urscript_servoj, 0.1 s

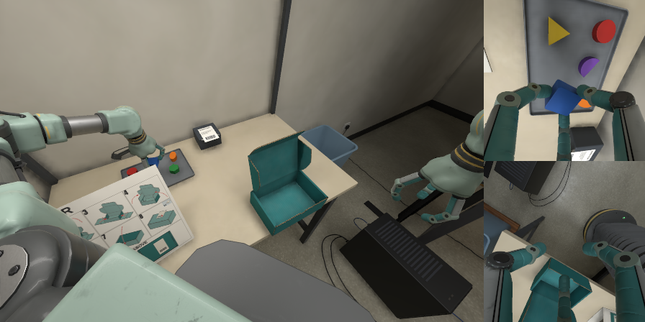R joints 105 46 -106 99 130 -100 -67, 507 -263 263, 0 0 -100, -86 51 0, 60, tips 0 -38 147, 33 19 147, -33 19 147. L joints 94 82 -116 93 98 -73 -49, 414 591 121, 15 15 -98, -9 99 14, 42, tips 0 29 146, 25 -14 145, -25 -15 146. Torso joints 421. Base. Camera 98 35 676, 62 29 -73, 42 -91 0
servoj([1.8266, 0.8084, -1.8439, 1.7345, 2.2717, -1.7539, -1.1744]) # right
rq_move(147) # right
set_thumb([0.000, -0.038, 0.147]) # right
set_index([0.033, 0.019, 0.147]) # right
set_middle([-0.033, 0.019, 0.147]) # right
servoj([1.6461, 1.4338, -2.0289, 1.6280, 1.7109, -1.2661, -0.8638]) # left
rq_move(180) # left
set_thumb([0.000, 0.029, 0.146]) # left
set_index([0.025, -0.014, 0.145]) # left
set_middle([-0.025, -0.015, 0.146]) # left
set_torso([0.421])
set_base([0.000, 0.000, 0.0000])

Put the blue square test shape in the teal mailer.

servoj([1.8256, 0.8065, -1.8438, 1.7321, 2.2717, -1.7539, -1.1750]) # right
set_index([0.033, 0.019, 0.146]) # right
servoj([1.7742, 1.4762, -1.9417, 1.7519, 1.8249, -1.5453, -0.7444]) # left
rq_move(207) # left
set_thumb([0.000, 0.017, 0.142]) # left
set_index([0.011, -0.008, 0.140]) # left
set_middle([-0.011, -0.005, 0.140]) # left
set_base([0.000, 0.000, -0.0002])
